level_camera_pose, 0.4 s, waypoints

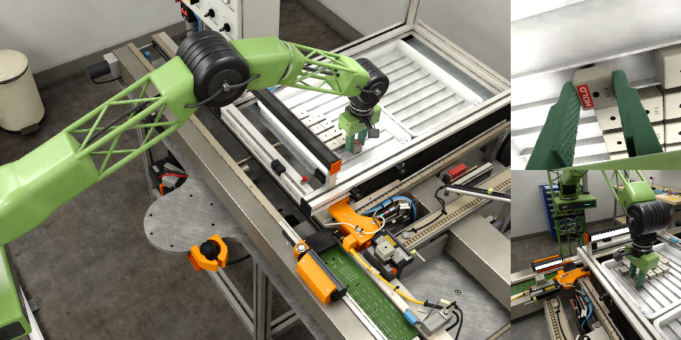R 281 1206 1168, 1 100 0, -83 1 -56, 32. Base. Camera 1380, 0 74 67, 100 0 0
R570802542501600500417501444032 B500500500

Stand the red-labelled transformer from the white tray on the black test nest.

R571782541501600500417501444022
